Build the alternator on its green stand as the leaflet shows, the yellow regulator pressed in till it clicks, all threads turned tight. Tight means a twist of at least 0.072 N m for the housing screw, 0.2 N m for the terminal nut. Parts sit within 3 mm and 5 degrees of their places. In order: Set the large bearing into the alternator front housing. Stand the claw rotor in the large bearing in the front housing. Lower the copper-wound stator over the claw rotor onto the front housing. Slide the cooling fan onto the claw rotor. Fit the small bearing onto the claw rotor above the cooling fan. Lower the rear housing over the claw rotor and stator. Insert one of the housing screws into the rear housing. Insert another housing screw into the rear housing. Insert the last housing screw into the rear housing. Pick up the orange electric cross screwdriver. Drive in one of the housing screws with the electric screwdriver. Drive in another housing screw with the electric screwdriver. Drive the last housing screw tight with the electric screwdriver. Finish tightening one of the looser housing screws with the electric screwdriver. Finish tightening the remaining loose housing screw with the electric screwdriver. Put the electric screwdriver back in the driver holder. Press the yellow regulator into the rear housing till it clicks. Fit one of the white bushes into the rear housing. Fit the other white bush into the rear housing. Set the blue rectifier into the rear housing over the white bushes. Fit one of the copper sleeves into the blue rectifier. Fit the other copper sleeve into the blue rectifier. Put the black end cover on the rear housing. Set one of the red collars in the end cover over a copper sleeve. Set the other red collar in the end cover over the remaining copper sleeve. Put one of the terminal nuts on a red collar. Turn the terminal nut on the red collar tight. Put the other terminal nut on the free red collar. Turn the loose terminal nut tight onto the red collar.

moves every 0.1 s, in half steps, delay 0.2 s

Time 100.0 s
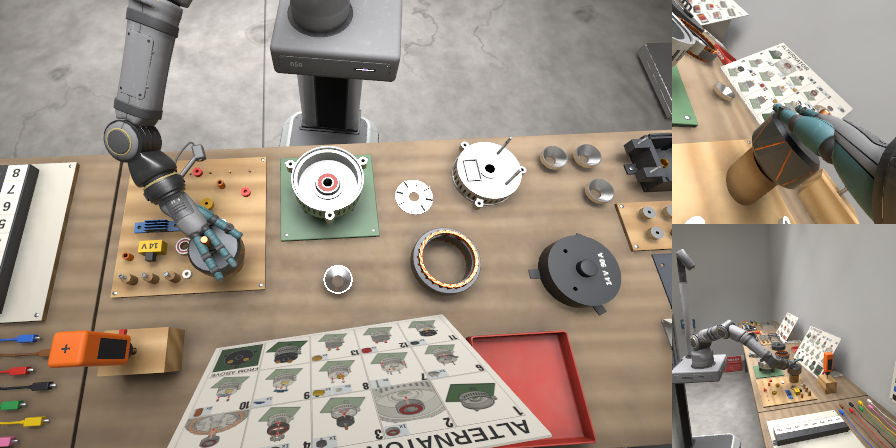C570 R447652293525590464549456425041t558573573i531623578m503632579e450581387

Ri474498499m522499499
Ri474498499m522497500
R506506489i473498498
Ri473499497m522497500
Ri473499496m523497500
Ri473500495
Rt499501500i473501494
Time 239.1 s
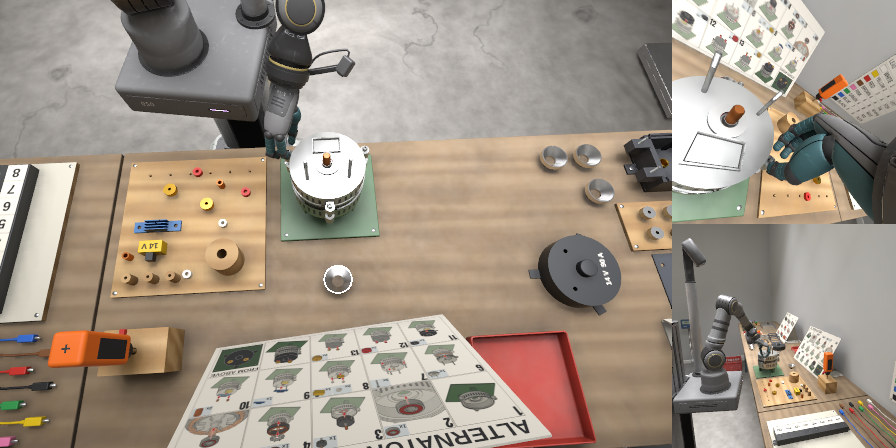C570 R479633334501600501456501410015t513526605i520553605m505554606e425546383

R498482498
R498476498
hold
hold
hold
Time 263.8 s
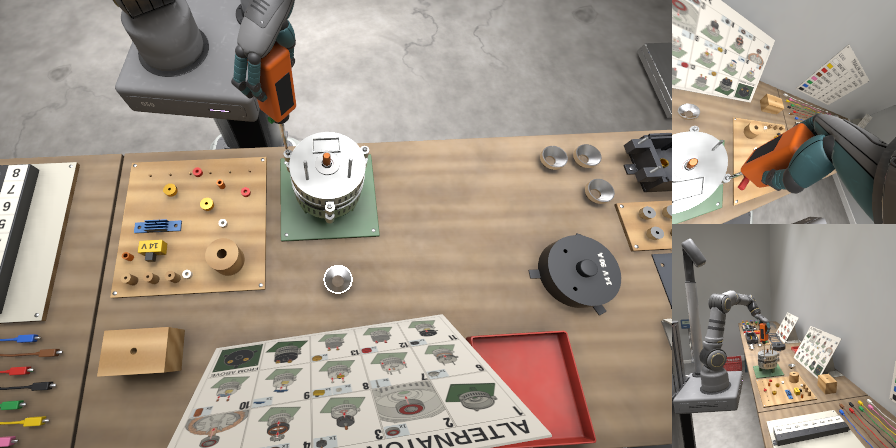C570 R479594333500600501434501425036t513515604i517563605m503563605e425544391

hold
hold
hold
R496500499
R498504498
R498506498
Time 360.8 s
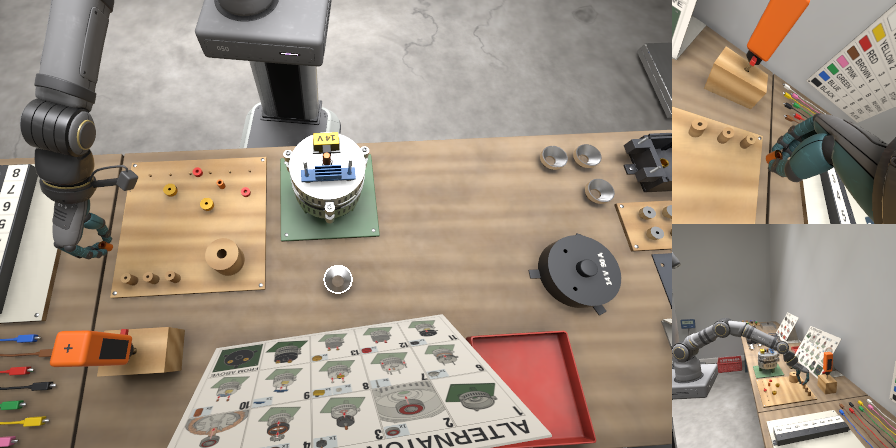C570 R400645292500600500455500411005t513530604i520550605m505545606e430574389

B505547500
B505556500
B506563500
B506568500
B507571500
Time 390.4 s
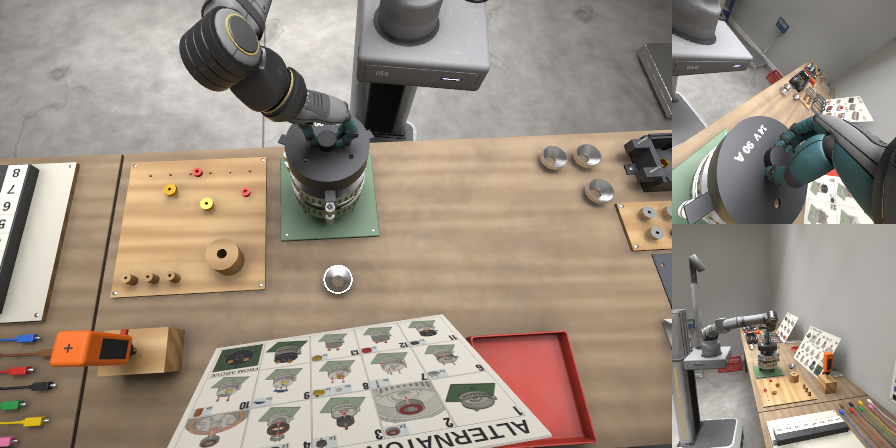C570 R496617327500600502600500505024t513521605i520557606m505558605e487584396

hold
R500502500
R500506500
R498510500
R500510500
R500514500
R502518500
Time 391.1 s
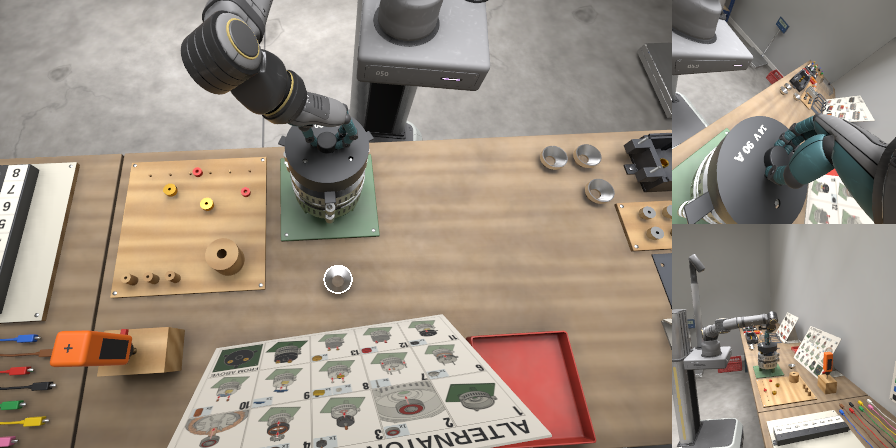C570 R496618327500600502600500505024t513521605i520557606m505558605e486584396

R500526500
R500528500t501521493m500491497
R500522500
hold
hold
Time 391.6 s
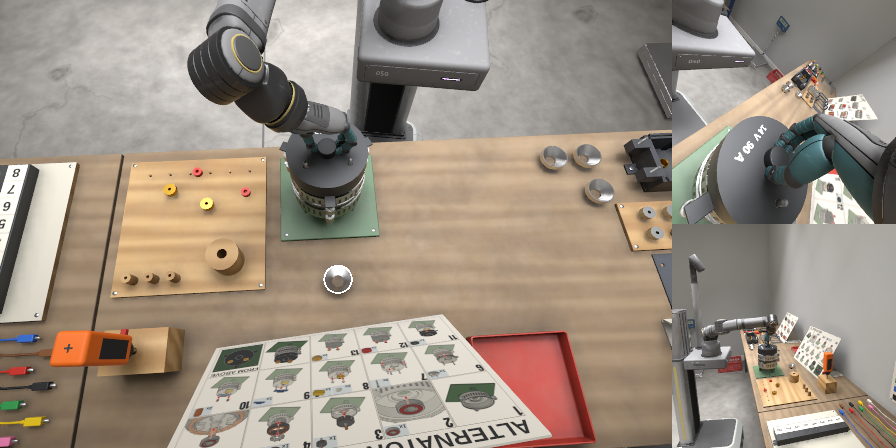C570 R496623327500600502600500505024t512521604i520557606m505558605e486586397

hold
Rt501516496i499491498m500492498
Rt500505499i500497499m500497499
Rt500499500i500501500m500501500
Rt500499500m500501500
Rt500499500i499502500m500502500
Rt500498500i500503500m500502500
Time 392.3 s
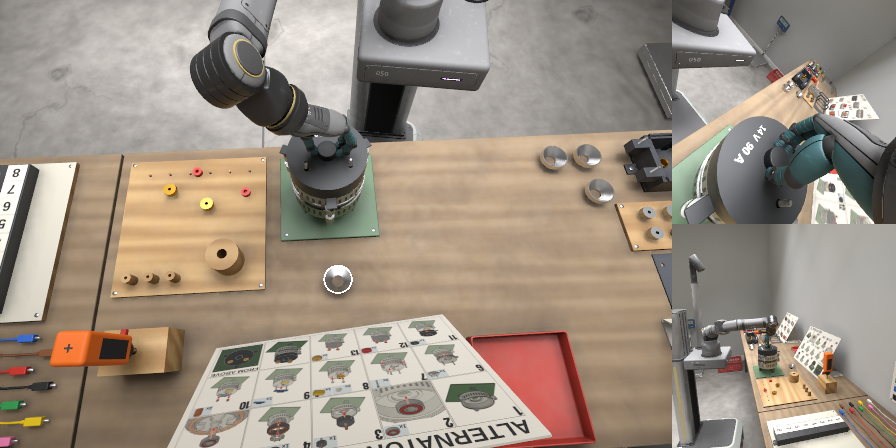C570 R496624327500600502600500505026t512520605i521558606m506559606e485586397

R500500500t500495500i500506500m500506500
Rt501494500i500507500m500506500
Ri500505500m500504500
Ri500502500
hold
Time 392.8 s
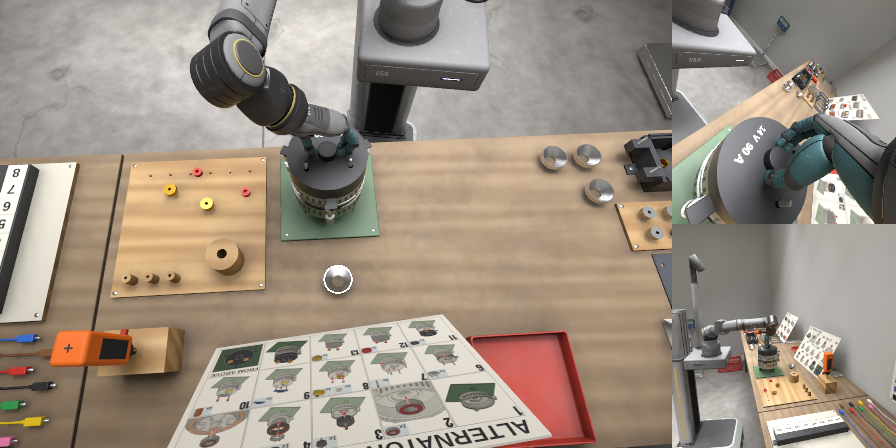C570 R496624327500600502600500505036t512515605i520564606m506564606e485586397

hold
R500496500
R500482500
R500462500
R500434500
R500410500
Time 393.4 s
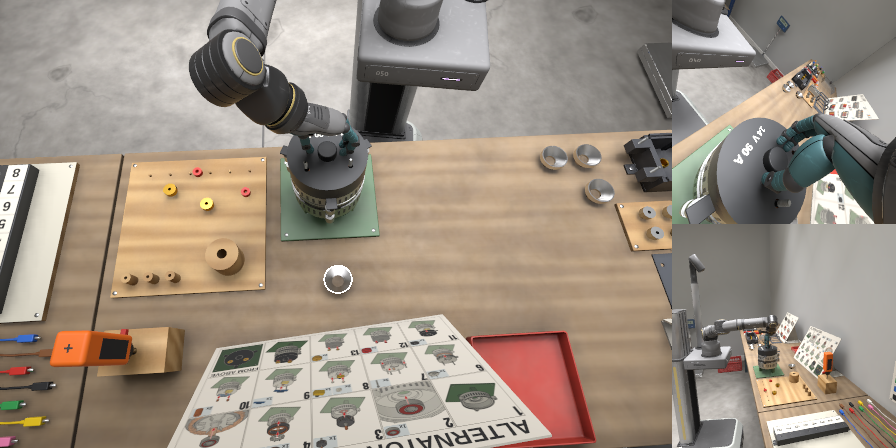C570 R496622327500600502600500505040t512513605i520566606m506566606e485586397

R500392498
R500386500
R502404500
R502426500
R500446500e539464479
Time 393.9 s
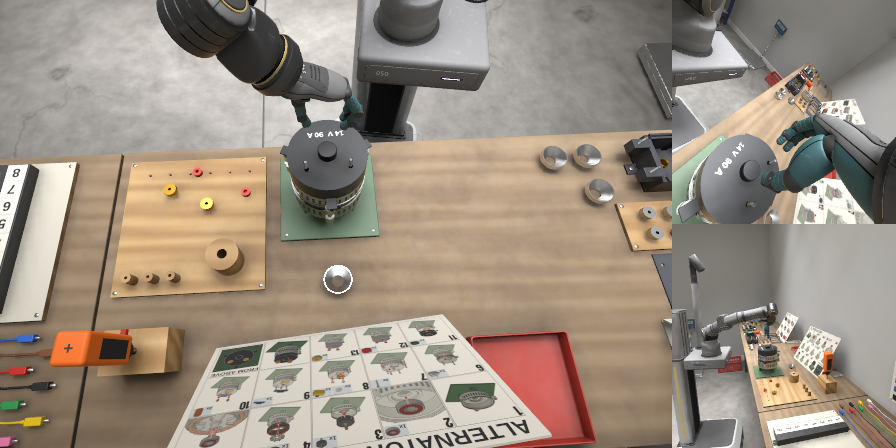C570 R496603327500600502600500505040t513513605i520566606m506566606e490579394

R498466500e534466488
R498480500
hold
hold
hold
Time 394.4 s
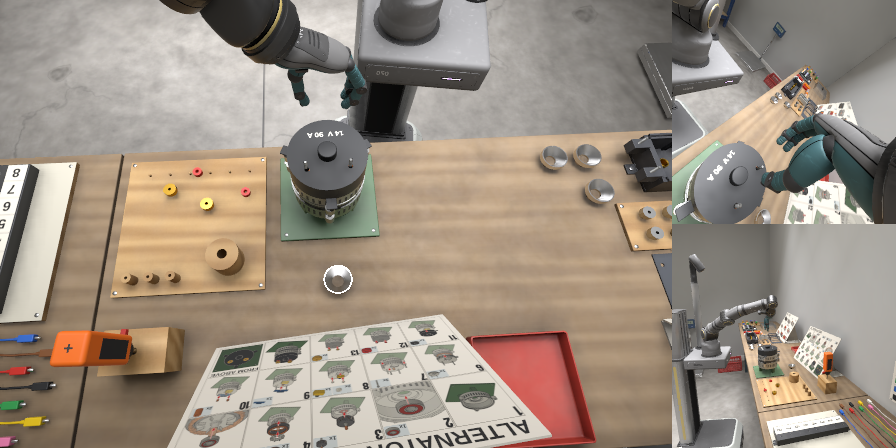C570 R496594327500600502600500505040t512513605i520566606m506566606e498573390

hold
R500502498500502500500
R497508496502506500500
R493516493504512497500e500498502
R486526490508520497500e502496502
R478534488508530497500e500492502
R467540485510538496500e500496502
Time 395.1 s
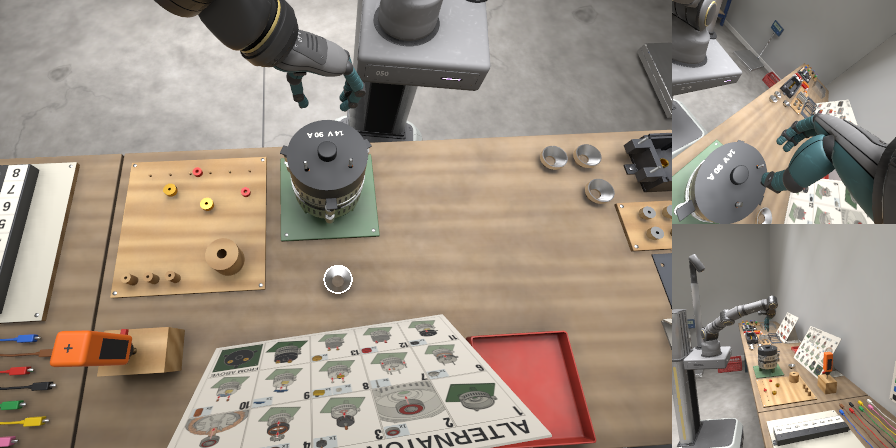C570 R496594327500600502600500504040t512513605i520566606m506566606e498573390

R453544486510546496500e501498504
R439544488508552499500e501494504
R424540493504558501500e501490508
R410534497502564502500e500488512
R399524503499566504500e500488514
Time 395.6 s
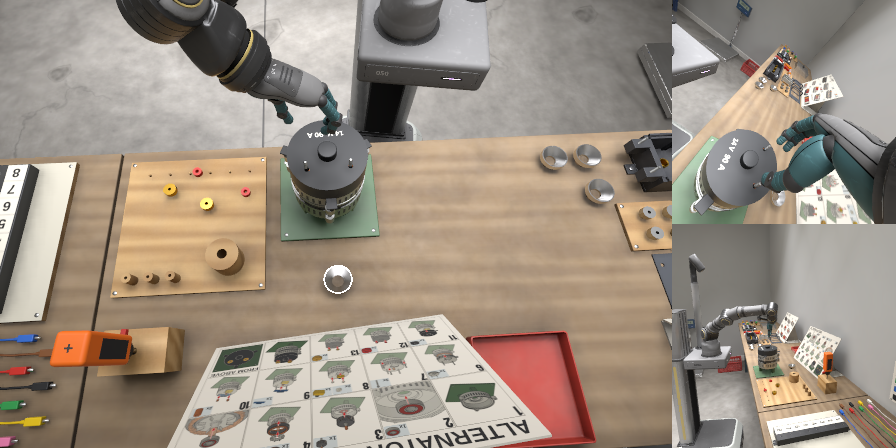C570 R490602324504600508598497479040t512513605i520566606m506566606e498572390

R394514508497566507500e500486514
R393504514493562509500e503486516
R398494519494556511500e502486514
R410488521492548512500e502484514
R426486519493538509500e502488512
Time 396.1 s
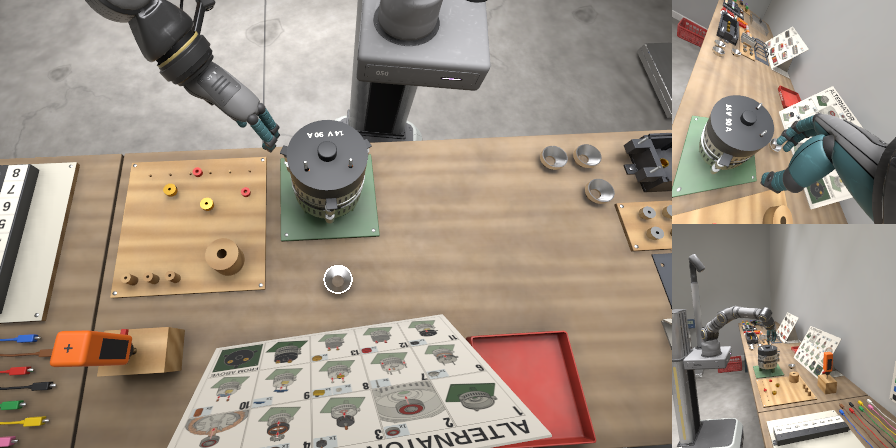C570 R471608324506600506578499438040t513513605i520566606m506566606e498570392

R450488515495526507500e501492508
R471492509497516505500
hold
hold
hold
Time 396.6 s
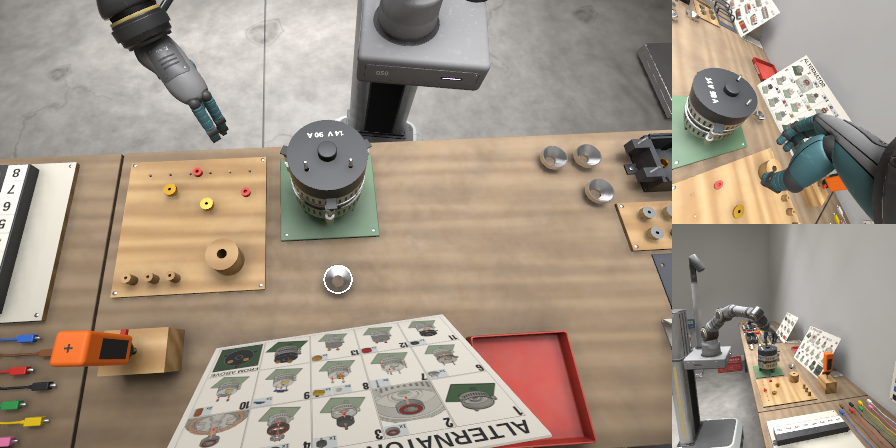C570 R454606328500600500556500417040t513513605i520566606m506566606e498568395

hold
R500524500t500506500i500494500m500494500
R500550500t500506499i500496499m500497499
R500588498t500503500i500497500
R500612498t500503499i500498499m500498499
R500636498t501509498i499494499m500494499
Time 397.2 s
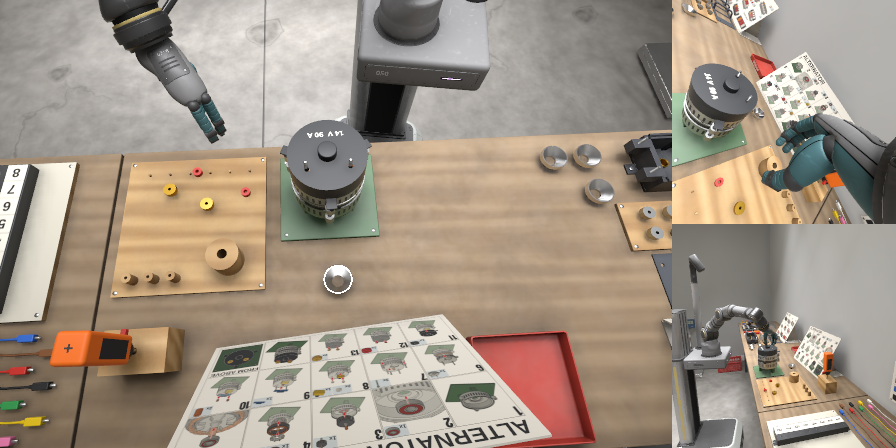C570 R453609328500600500555500416034t513516605i520562606m506562606e499567395

R500648500500498500500t500501500i500499500m500499500
R502650500t501508499i499496500m500497500
R502644500t500496501i500502501m500501501
R500628500
R500610500
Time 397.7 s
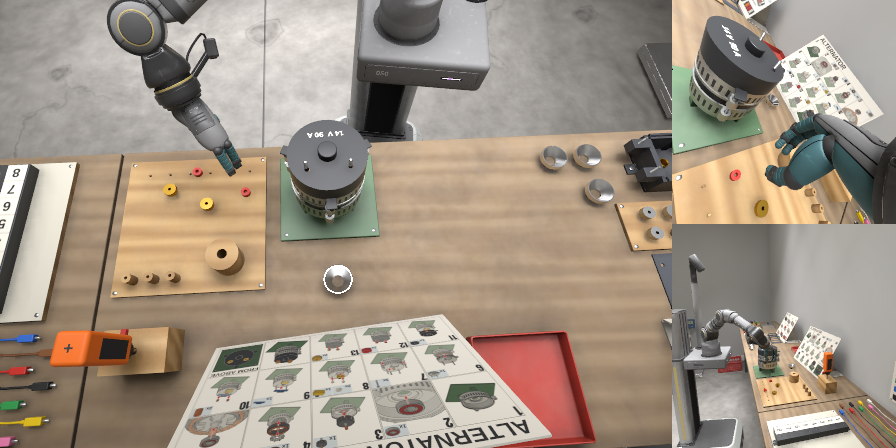C570 R453636328500600500555500417025t513521604i520559605m506559605e496571394

R500586500m500501500
R502564500
R502536500
hold
R500502500
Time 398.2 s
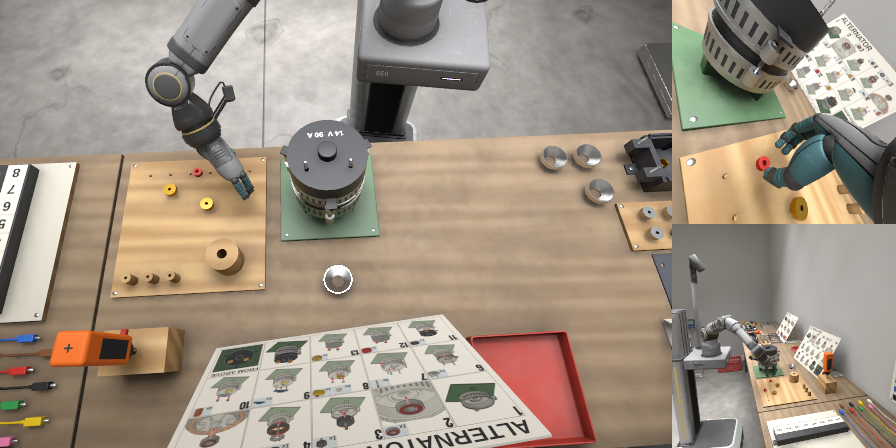C570 R453659328500600500556500417029t513518604i520560606m506560605e492579392

R500500500
hold
R500502500
R500510500
R502518498502502500500
R502524498
R502522498
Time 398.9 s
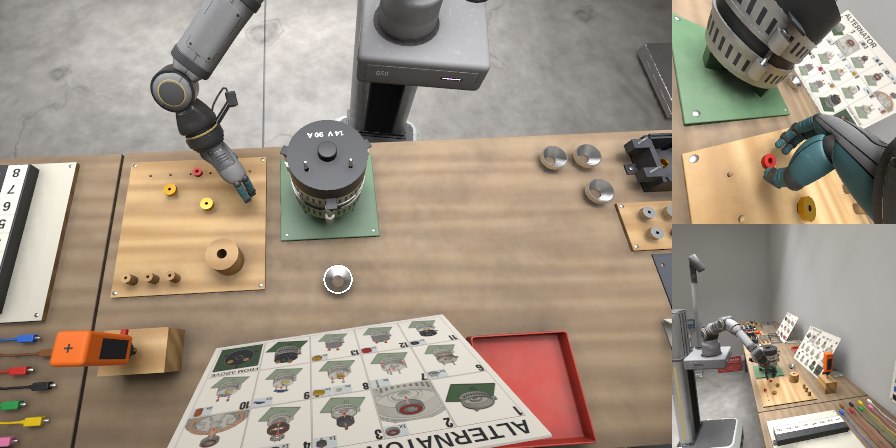C570 R453661328500600500556500417029t513518604i520560606m506560605e491580392

R500516500
hold
hold
Rt500503500i500496500m500497500
Rt500505500i500494500m500495500
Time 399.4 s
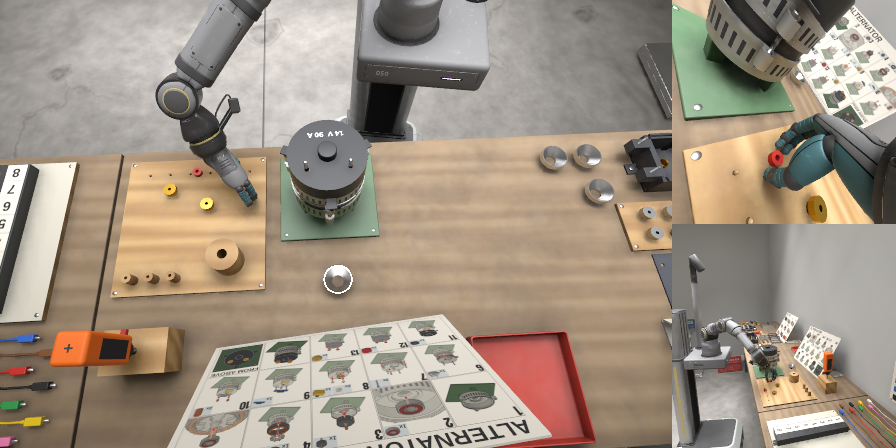C570 R453665328500600501555500416029t513518604i520560606m506560605e491583391

hold
Rt500504500i500494500m500495500
Rt500504500i500494499m500495500
Ri500493499m500495500
Rt499503500i500494500m500495500
Rt499499500i500499500m500495500
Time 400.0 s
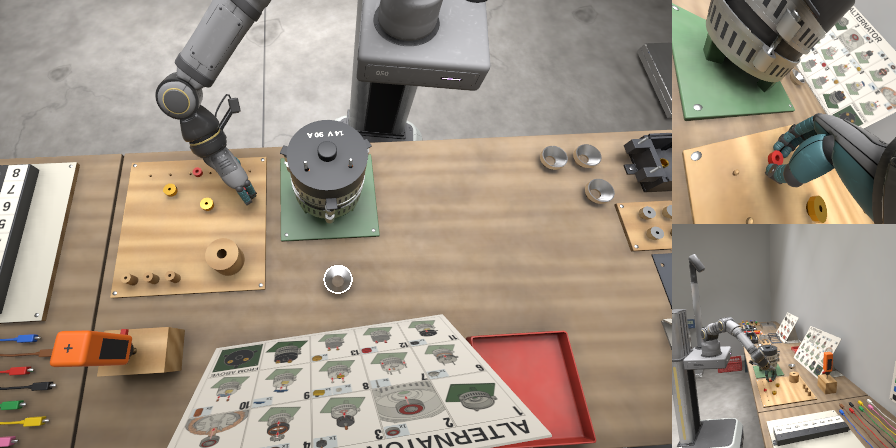C570 R453665328500600500555500416017t513524604i520553606m506554605e491582391

Rt500502499m500499499
Rt501507498i499498498m500498498
Rt501509498
Rt501505499i500498499m500499499
hold
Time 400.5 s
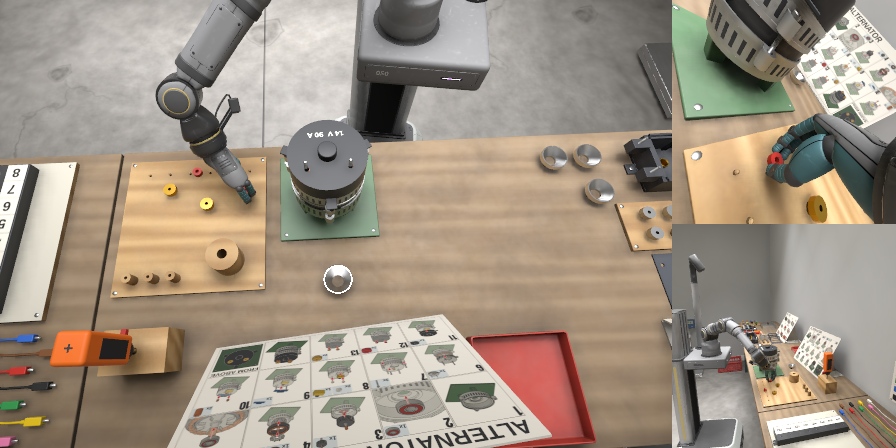C570 R453665328500600501555500416014t513524604i520550605m506550605e491583391

Rm499498500
hold
hold
R500482500t500505499
R500460500
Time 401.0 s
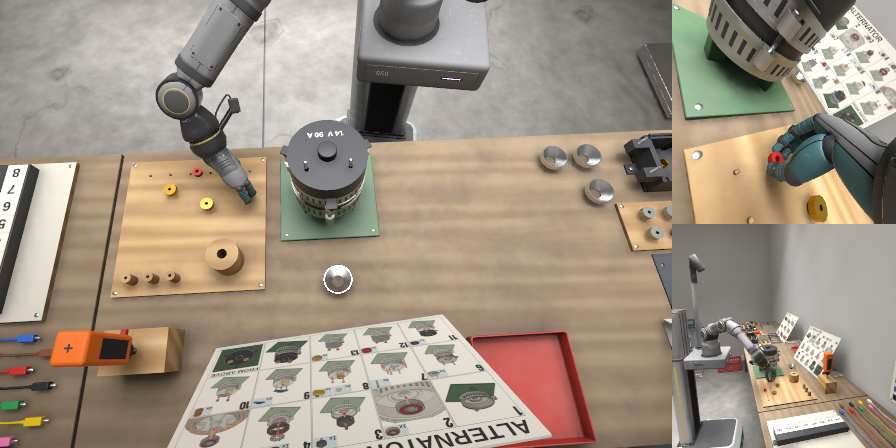C570 R453665328500600501555500416013t513525604i520550605m505551605e491583391

R504428499m500497499
R510402498i499497500
R520378497
R534362496t500505499e549426514
R554358493t500506499i499496499m500496499e560420516
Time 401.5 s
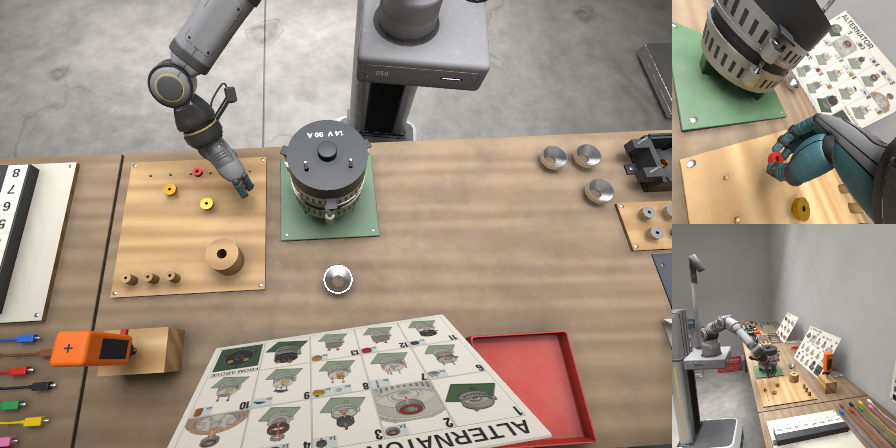C570 R454658328500600501555500416012t513526604i520550605m505551605e493577392

R571364490t501507499
R591378488
R607392486t501507498
R625410483
R635426481
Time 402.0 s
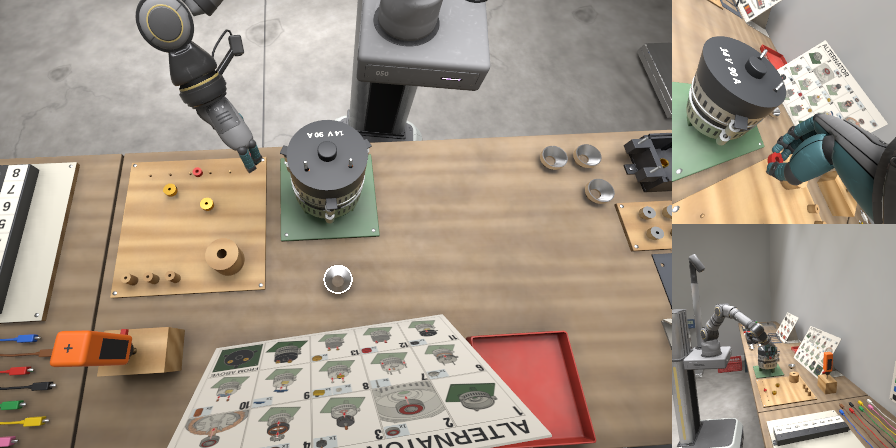C570 R463630327500600500555501416012t513525605i520550605m505551606e505561396

R637446481
R633464481
R615486484
R595504488
R561522492
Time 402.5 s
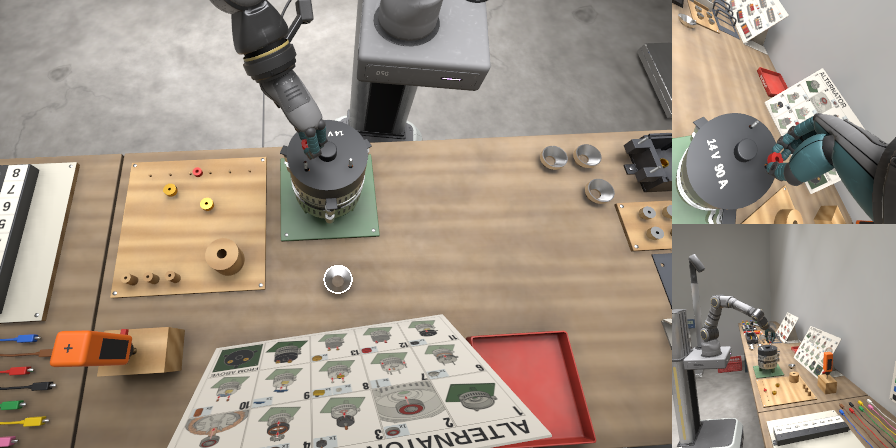C570 R492613323500600500555500416012t513526604i520550605m505551606e521549404

R534530494
R511524496
hold
R500504500
hold
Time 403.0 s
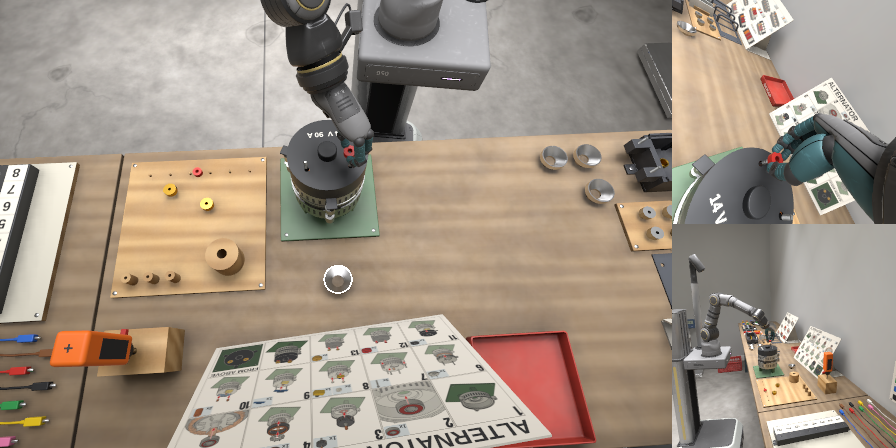C570 R506616321500600501555501416012t513526604i520550605m505551606e526547406

hold
R500502498498500500500
R500504498496500501500
R502506498
R502506498496500499500t499507498m500496498
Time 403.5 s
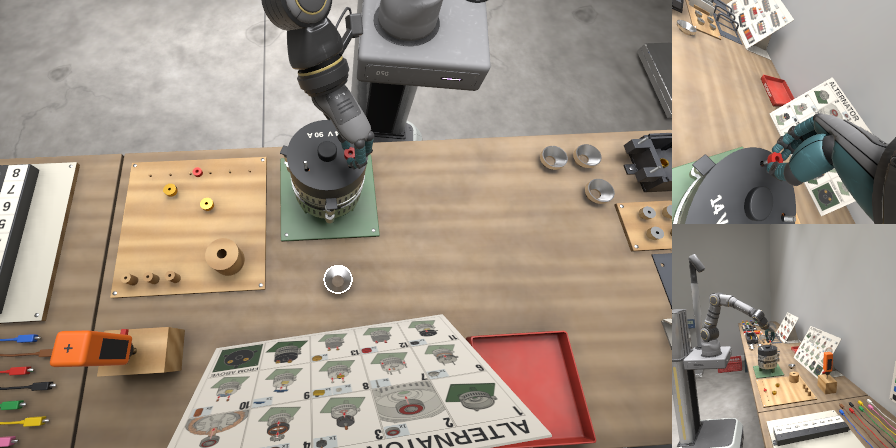C570 R506617321500600500555500416012t513526604i520550605m505551606e526547406

hold
hold
hold
R500500498
hold
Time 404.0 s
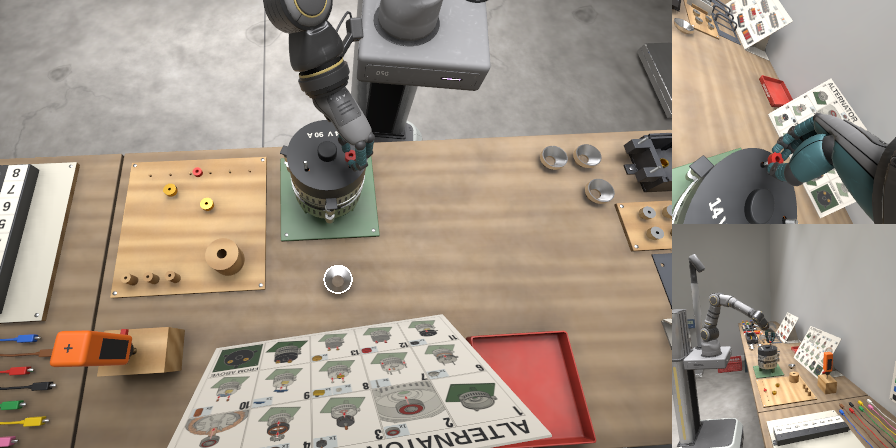C570 R506618321501600498555498416012t512526604i520549605m505550605e526547406

hold
R500500498
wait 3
R500498498500500498500
Rt501507499
R500500498
R500504500500500498500
R500506500
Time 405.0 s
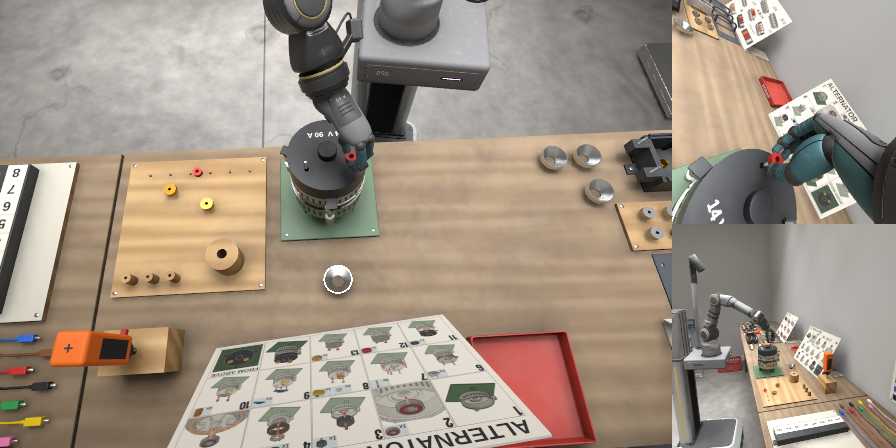C570 R506618320501600498555497416012t512525604i520549605m505550605e526547406

R498510500
R500514498
R500518498
R500524500
R500528500
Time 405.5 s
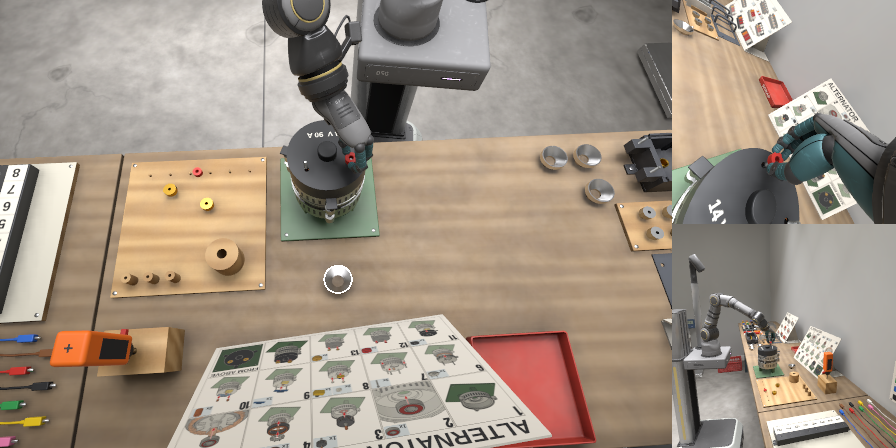C570 R506619320502600497555497416012t512525605i520549605m505550605e525547405

R500522500
hold
hold
hold
Rt501506498i500498499m500498499
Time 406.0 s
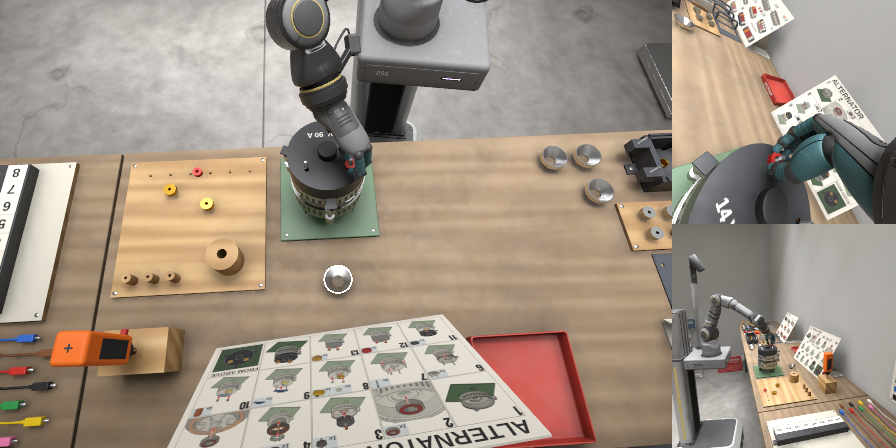C570 R506624320502600498555497416012t512525605i520549605m505550605e524548404

Rt500502500i500499500m500499500
Rt500499500i500501500m500501500
Rt500498500i500501500m500501500
Rt500498500i500502500m500502500
Rt500498500i500503500m500503500
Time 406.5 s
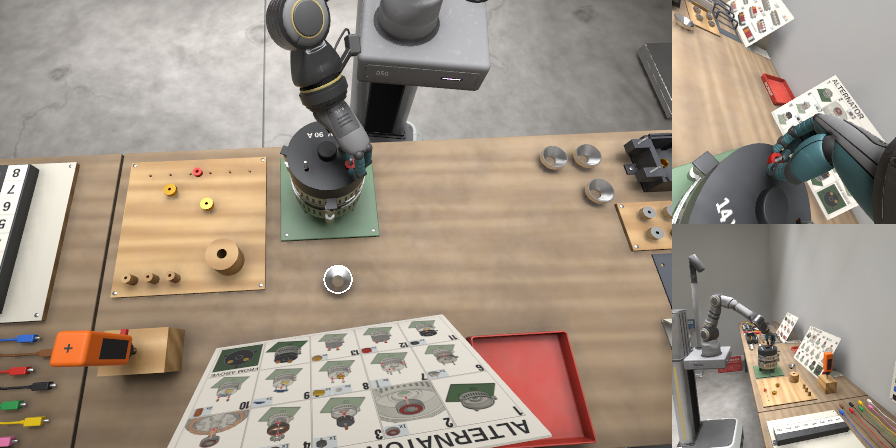C570 R506624320502600498555497416013t512524605i520550606m505551606e524548404

Rt500495500i500507500m500506500
Ri500508500m500506500
Ri500506500m500505500
Rt500499500
hold
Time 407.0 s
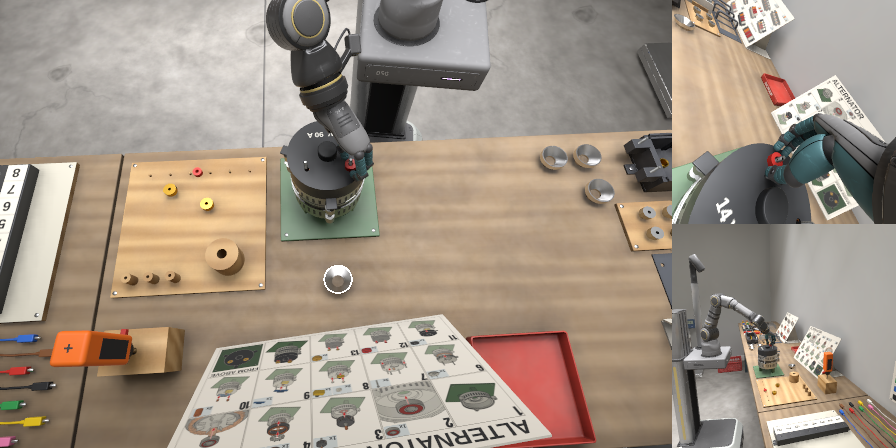C570 R506624320502600498555497416024t512520605i520556605m505557606e524548404

hold
hold
hold
hold
hold
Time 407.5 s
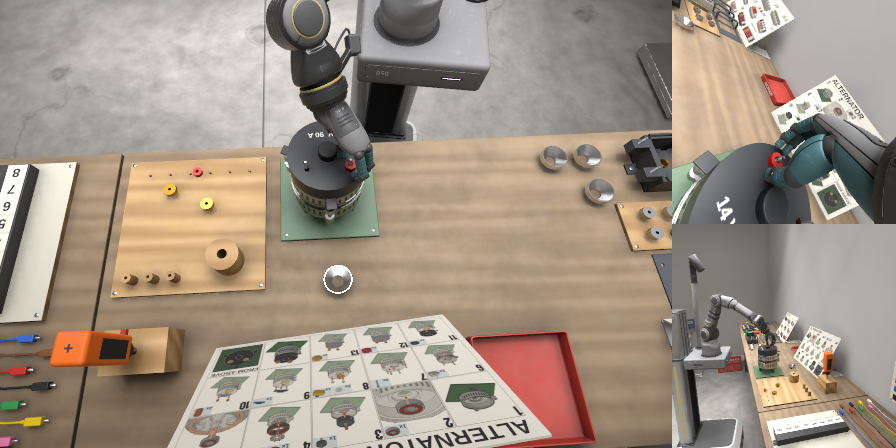C570 R506624320502600498555497416028t512519605i520559605m505559606e524548404

hold
hold
hold
hold
hold
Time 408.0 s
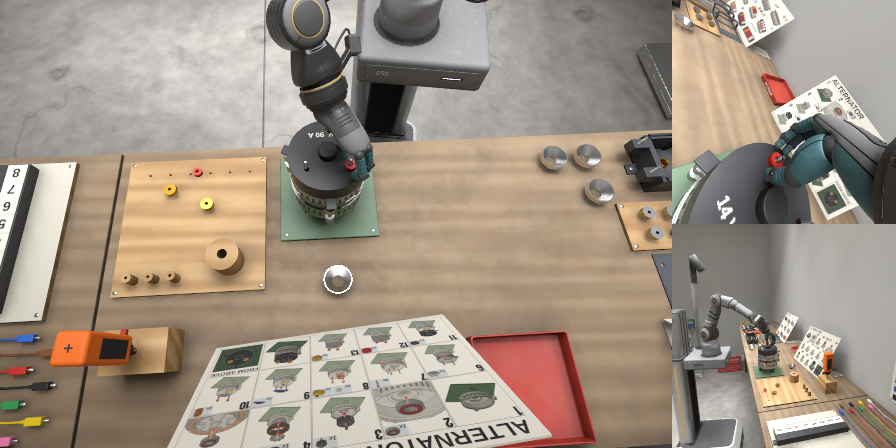C570 R506624320502600498555497416028t512519605i520559605m505559606e524548404

hold
hold
R500478498
R496456499i500501500m500501500
R486434502500502500500
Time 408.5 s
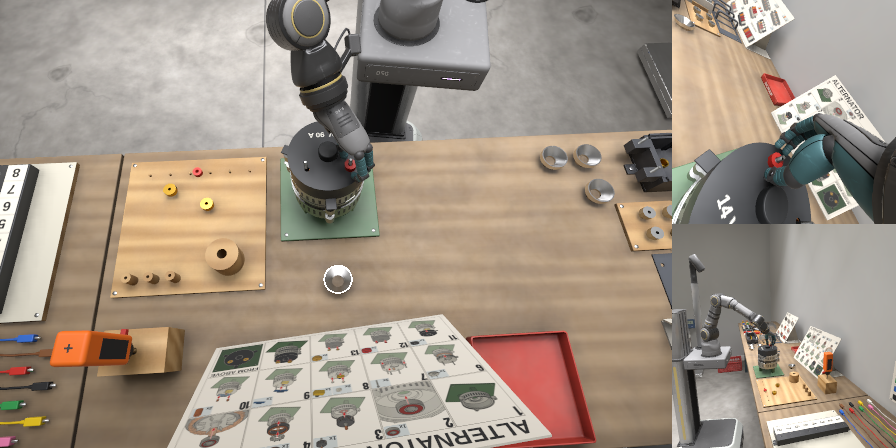C570 R506624320502600498555497416028t512519605i520559605m505559606e524548404

R469432507500506500500
R438452515502512500500
R406480522502518500500
R379512529502522500500
R365532531500524502500
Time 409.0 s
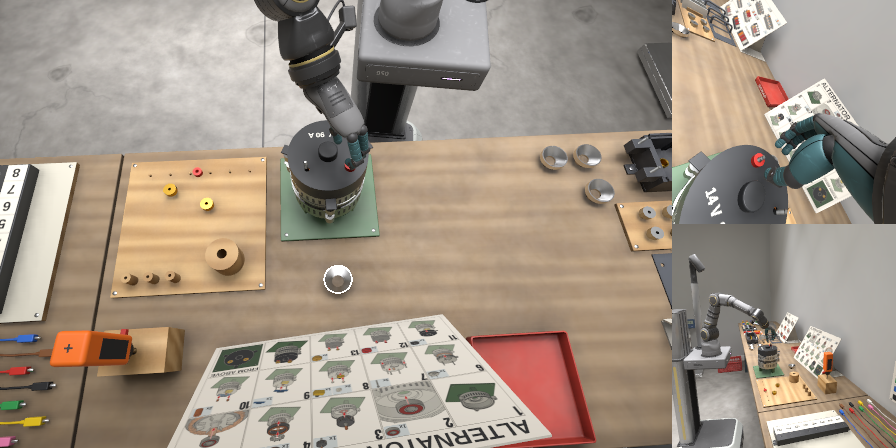C570 R502613321502600497552497415029t512519605i520560606m505560606e526547406

R361548532500526502500
R361558532502526502500
R364564533502526502500
R365566531502526502500
R370570532500526502500
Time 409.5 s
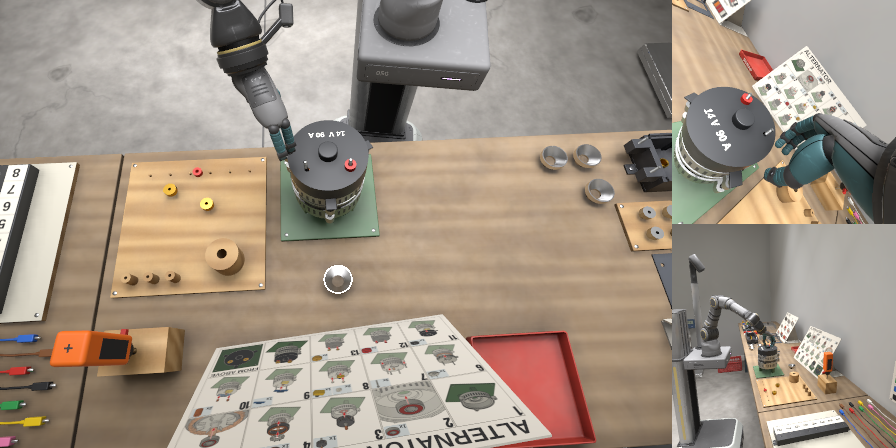C570 R475619327501600498537498407029t512519605i520560606m505560606e516551403

R371574530500526502500
R375582529500524502500
R379586529502522502500
R391592527502520502500
R403596525502518502500
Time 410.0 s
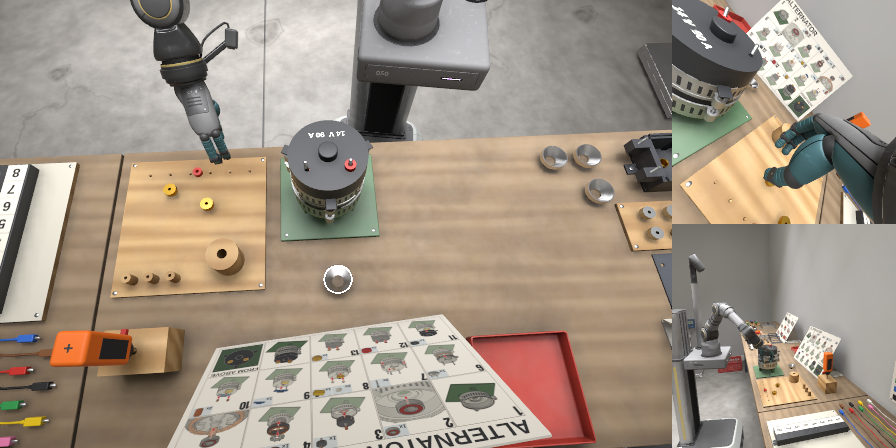C570 R448634334501600499519499402029t512519605i520560606m505560606e501562399

R428594516500514502500
R449588511500510500500
R472574505
R488558502498504500500
R498534500
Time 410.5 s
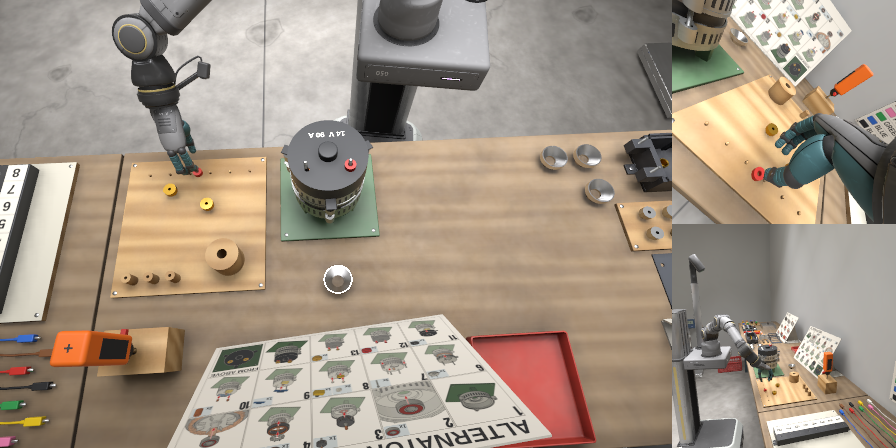C570 R429652339501600501508500400029t512519605i520560606m505560606e489579397

R500516500
R500504500500500502500
hold
hold
R500508500
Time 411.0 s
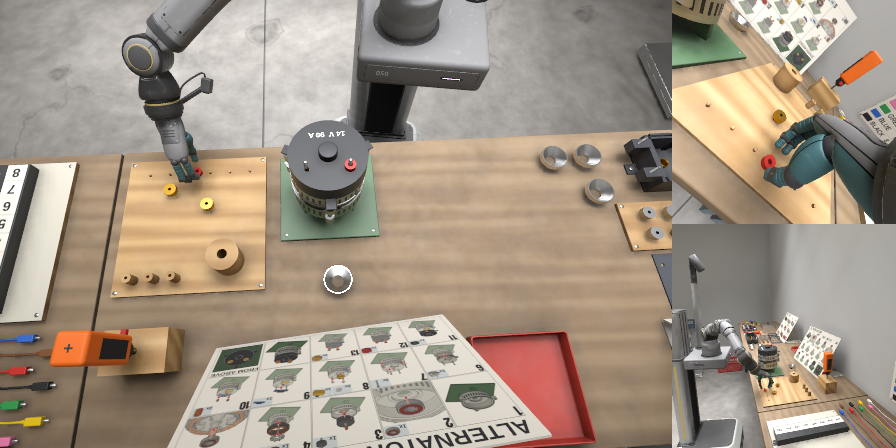C570 R427661339501600500506500400029t512519605i520560606m505560606e486584397

R500518500
R500524500
R500520500
R500514500
hold
